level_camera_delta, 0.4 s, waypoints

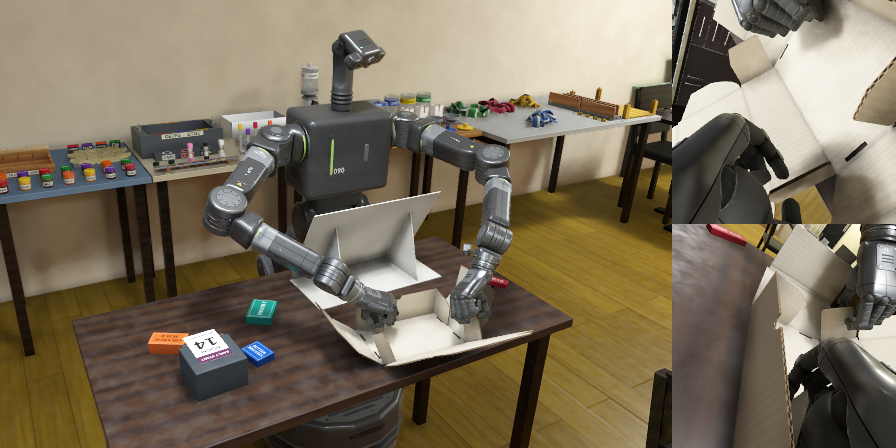R 146 863 1330, 21 97 9, 97 -21 11, 0, tips 8 38 104, 21 47 105, 6 45 63, -11 43 56, -22 41 51. L 354 819 1279, 23 91 -34, 90 -7 42, 14, tips 17 -19 106, 19 -53 108, 6 -44 74, -10 -40 66, -21 -39 60. Base. Camera 885, 1 40 92, 100 -3 0

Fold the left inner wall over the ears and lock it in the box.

R499508502500500500501t510508497i500495497m500500500r500500500l500500500 L500500500500500500491t501491500i500502500m500500500r500500501l500500500 B500500500
